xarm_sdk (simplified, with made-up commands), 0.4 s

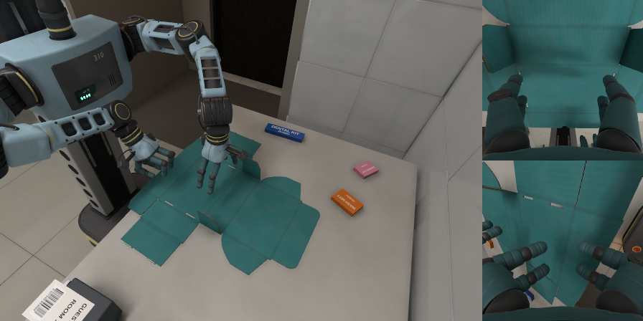R 408 -62 52, 52 10 -85, -83 -15 -53, 37, tips 19 -26 111, 19 27 111, -19 27 111, -19 -27 111. L 559 8 83, -1 0 -100, 0 -100 0, 112, tips 19 66 131, 19 -66 131, -19 -66 131, -19 66 131. Base. Camera 865 -425 684, -33 61 -72, 86 50 4
right.set_servo_cartesian([408.1, -62.2, 51.7, -148.0, 0.1, -79.5])
right.set_gripper_position(280)
right.move_thumb(18.6, -26.5, 111.1)
right.move_index(18.6, 26.5, 111.1)
right.move_middle(-18.6, 26.5, 111.0)
right.move_ring(-18.6, -26.7, 111.1)
left.set_servo_cartesian([559.3, 8.4, 83.3, 180.0, 0.4, -0.2])
left.set_gripper_position(850)
left.move_thumb(18.7, 66.5, 130.9)
left.move_index(18.6, -66.2, 130.9)
left.move_middle(-18.6, -66.3, 130.7)
left.move_ring(-18.6, 65.9, 131.1)
base.move(0.0, 0.0, 0.0)

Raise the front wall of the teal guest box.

right.set_servo_cartesian([373.3, -54.0, 6.2, -148.1, 0.2, -90.3])
right.set_gripper_position(283)
right.move_thumb(18.6, -26.7, 111.1)
right.move_index(18.6, 26.8, 111.2)
right.move_middle(-18.6, 26.8, 111.1)
right.move_ring(-18.6, -26.9, 111.2)
left.set_servo_cartesian([559.8, -0.7, 35.3, 179.8, 0.2, -0.2])
left.move_thumb(18.7, 67.1, 130.9)
left.move_index(18.6, -66.5, 131.2)
left.move_middle(-18.6, -66.0, 130.8)
left.move_ring(-18.6, 66.1, 131.9)
base.move(-0.1, 0.0, 0.0)
